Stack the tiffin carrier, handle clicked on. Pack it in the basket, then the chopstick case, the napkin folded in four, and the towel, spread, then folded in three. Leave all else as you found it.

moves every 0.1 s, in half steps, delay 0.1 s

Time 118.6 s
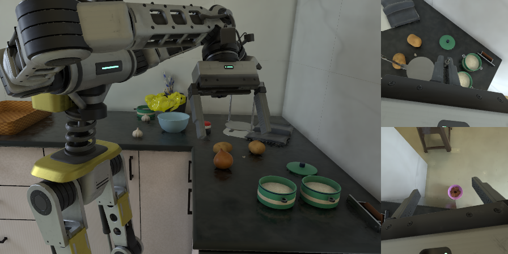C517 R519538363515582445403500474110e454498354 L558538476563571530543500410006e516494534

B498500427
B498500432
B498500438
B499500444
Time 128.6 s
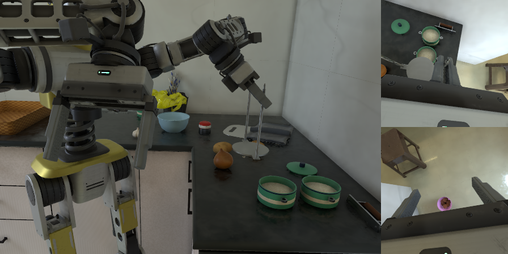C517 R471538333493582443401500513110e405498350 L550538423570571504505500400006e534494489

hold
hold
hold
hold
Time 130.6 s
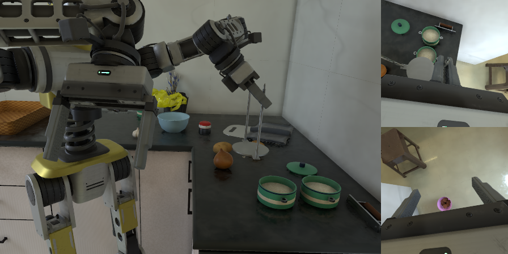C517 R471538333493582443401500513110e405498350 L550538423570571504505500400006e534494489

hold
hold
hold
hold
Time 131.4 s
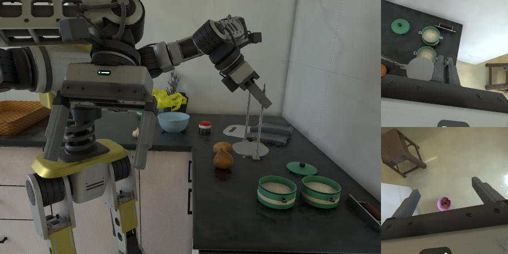C517 R471538333493582443401500513110e405498350 L550538423570571504505500400006e534494489

hold
L493502497
L487508492
L477514484502502499500e494490480
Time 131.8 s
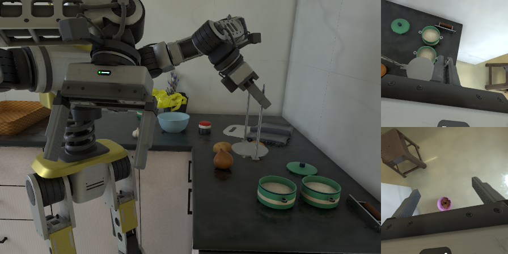C517 R472538334493582443401500513110e405498350 L549539422570571504505500400006e534495488

L469518480502504499500e489482473
L459524475e490488463
L451532470500504500500e492502452
L448544465500504500500e492510445
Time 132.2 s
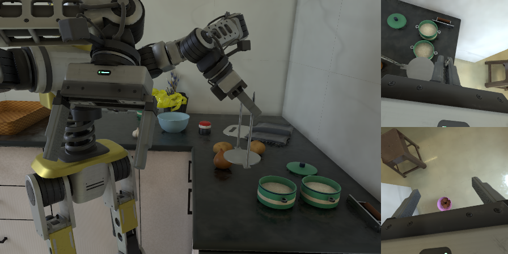C517 R471538334493582443401500513110e405498350 L542543418571571502503500400006e533492483

L449554464502504499500e490516439
L461566474502504499500e493526447
L477576487e499534462
L489578495e501536473
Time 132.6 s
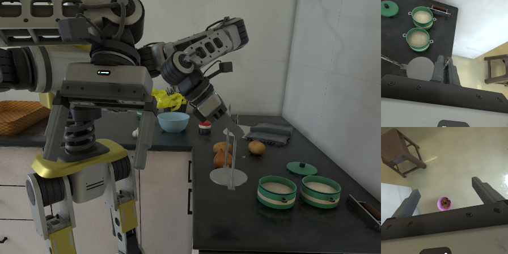C517 R471538333493582443401500513110e405498350 L532556411571570500500499400006e531496471

L497574499e503536479
L500562500e503536483
L498552501e501526487
L498540501
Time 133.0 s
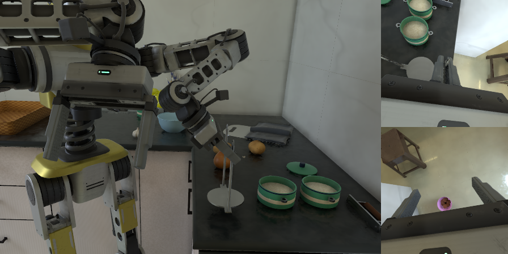C517 R472538333493582443401500513110e405498350 L532572411571570500500499400006e531505466

L498528501
L500522500
L500520500
L500518500
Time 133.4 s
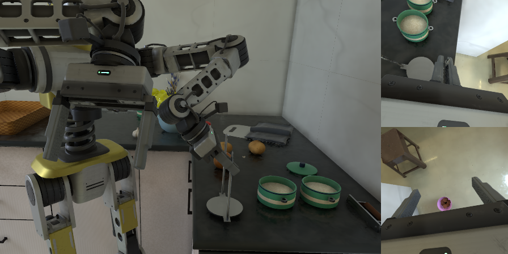C517 R471538333493582443401500513110e405498350 L532579411571570500500499400006e531509464

L498518501
hold
L498504501
hold
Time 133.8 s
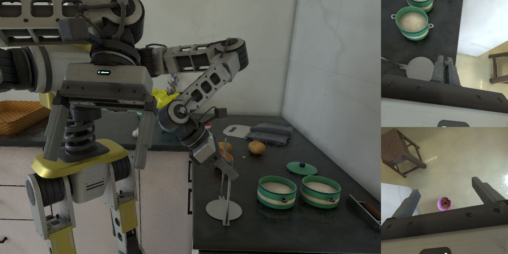C517 R471538333493582443401500513110e405498350 L532581411571570500500500400006e531511463

hold
L500498500502500499500
hold
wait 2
L500500500500500500534
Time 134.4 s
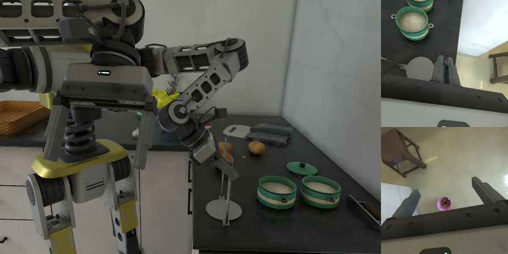C517 R471538334493582443401500513110e405498350 L532581411571570501500500400006e531511463

hold
hold
hold
hold
hold
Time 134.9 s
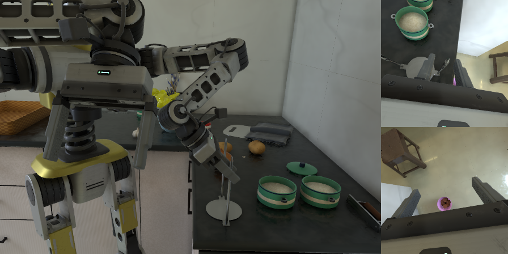C517 R471538334493582443401500513110e405498350 L532581411571570501500500400040e531511463

L500498500
L500484500
L500464500498500501500
L500448500
L500438500500500500500
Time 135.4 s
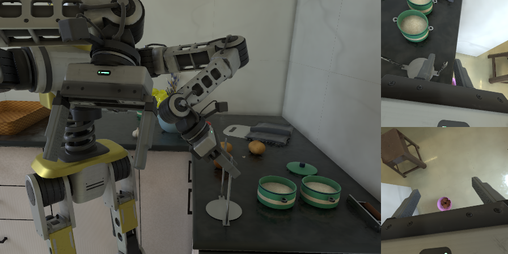C517 R471538334493582443401500513110e405498350 L532574411571571500500500400040e531507465

L500420500500502500500e496454519
L501404502501506502500e497444531
L510422508503524512500e510458565
L522458519508546523500e524480604
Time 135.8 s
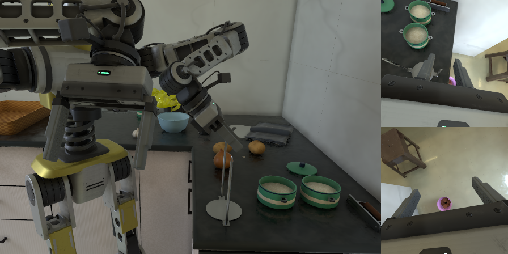C517 R471538333493582443401500513110e405498350 L532557411568573495492501400040e532498474

L536486529513558527500
L547498534518562527500
L544502548521562524500
L539504565521562524500
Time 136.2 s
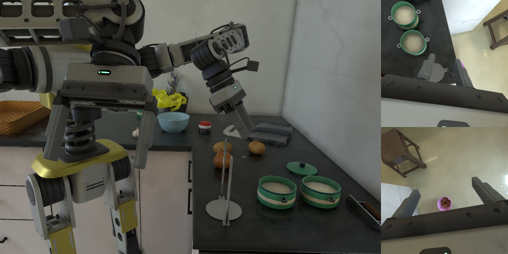C517 R471538334493582443401500513110e405498350 L540555418548585480454506412040e536499493

L533506574523562523500
L530510576524560522500
L531520571524562522500
L536534565526562521500
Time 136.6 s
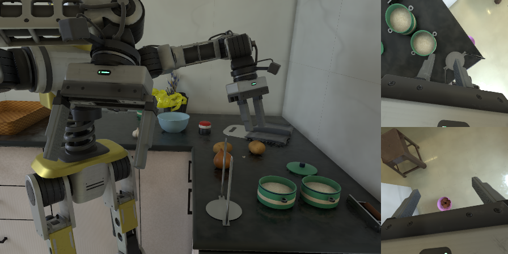C517 R471538334493582443401500513110e405498350 L547557434522595479418507443040e535506516

L536558560527560518500e498518516
L531580554524558515500e503518501
L525596541521546510500e506520491
L515602526516534506500e508518483
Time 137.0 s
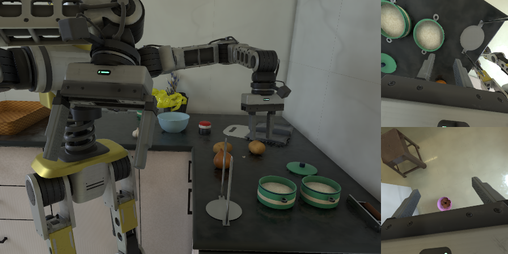C517 R471538334493582443401500513110e405498350 L555574447502600493401501487040e535512520

L510586515511524502500e508518480
L506560508507514500500
L502532503504506499500
L501512502502502499500
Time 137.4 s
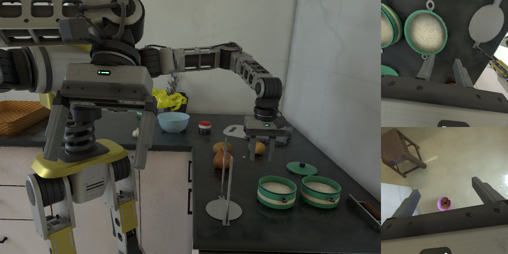C517 R471538333493582443401500513110e405498350 L556587449500600500400500499040e536515517

L500500500
hold
hold
hold
L501518490500500500486
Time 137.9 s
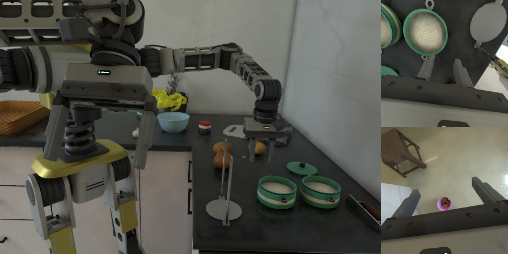C517 R471538334493582443401500513110e405498350 L556588449500600500400500500040e536515516

L501538480
L500550476
L500554476
L499552481498500501500
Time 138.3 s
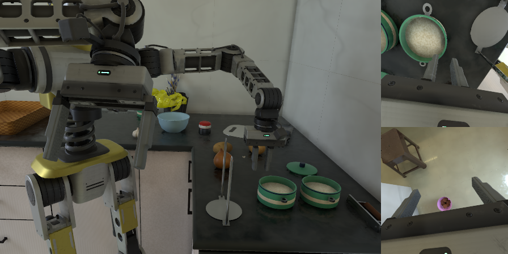C517 R471538333493582443401500513110e405498350 L557595446500600500400500500026e538517512

L499546488
L501540494
L500536500
L500522500e503500493
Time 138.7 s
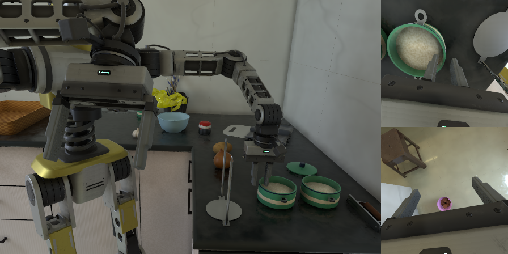C517 R471538334493582443401500513110e405498350 L557605443499600500400499500026e539521507

hold
hold
hold
R507498514500486500500e494490502 L500500500500500500474
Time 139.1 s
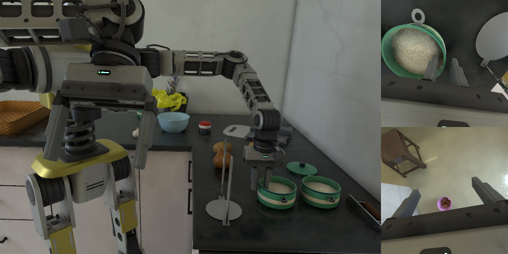C517 R471538333493582443401500513110e405498350 L557608443500600499400500500026e539521506

R517496532503470501500e489478505
R525494555503456501500e492480506
R535494578503444501500e498488504
R542498595504438502500e508494504
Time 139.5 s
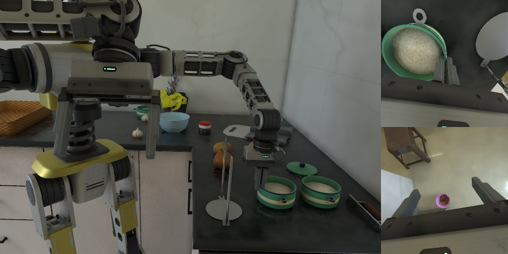C517 R475538340504582444400500493110e403495351 L557608443500600499400500500004e539521506

R544500605504438502500e517494508 L500496500
R546500611504438502500 L500474500
R546500611504440502500 L500448500
R543506611505440504500 L500424500
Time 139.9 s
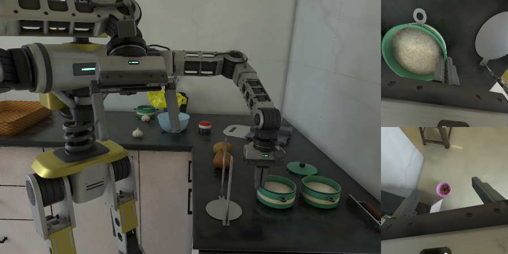C517 R484537363527584453414499449110e407494352 L557606443499600499400499500004e539521506

R542512609505438504500 L500404500
R536522601504438502500 L499390498
R530532588504444502500 L495382496e493458512
R521536560504456502500 L489378495e493456507
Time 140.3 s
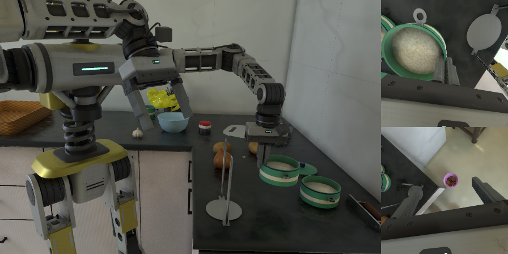C517 R493540386543586472447499415110e415496355 L556586443499600499400499500004e538515511

R513534537503468501500 L480380492e494462502
R507522517500482500500 L457394483e494462494
R502506506500494500500 L432412474502500499500
L409444465
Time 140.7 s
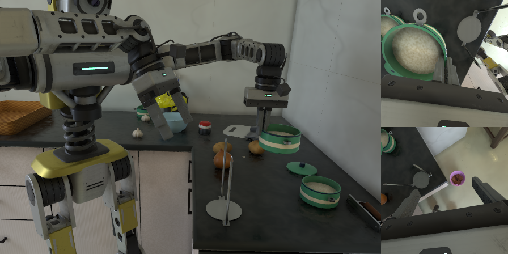C517 R497546396547587485470500405110e418501355 L551561441499600499400499499004e536506512

R499500498 L393472459
L390492458
L396500459e499476452
L414506469e497478456
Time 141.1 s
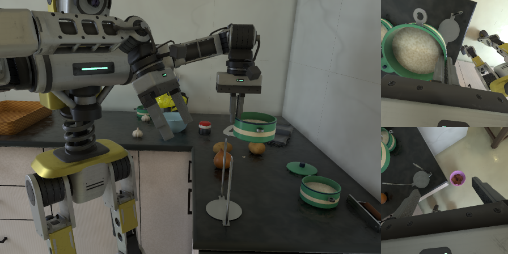C517 R497547396547587485470500405110e418501355 L529553433500600500400500499004e536501505

L439508478
L468506488
hold
hold
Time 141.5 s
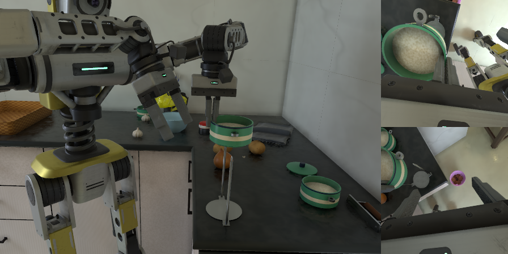C517 R497547396547587485470500405110e418501355 L516554428500600500400500499004e536497497

hold
L501524497499498498500
L499550496
L499558498499498498500
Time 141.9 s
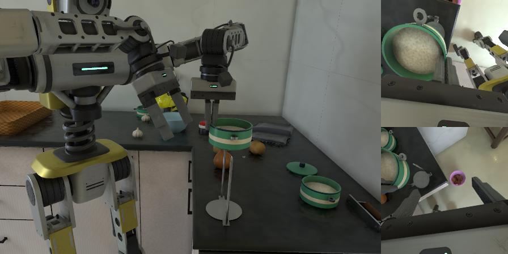C517 R497547396547587485470500405110e418501355 L515558427500600499400500499004e536498497

L500552500
L500542500
L500530500
L500516500e501500502
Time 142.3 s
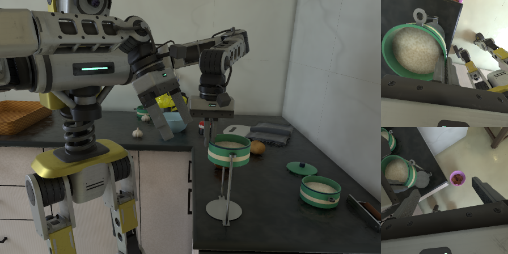C517 R497547396547587485470500405110e418501355 L515569427500600499400500498004e537503496

Le499494503
hold
hold
L500502500500500500500
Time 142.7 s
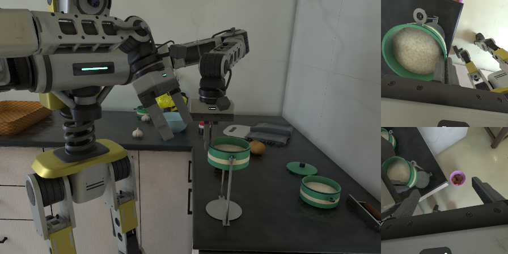C517 R497547396547587485470500405110e418501355 L515570427500600499400500498004e537503496

L500506500
L500508500
L500508500
hold
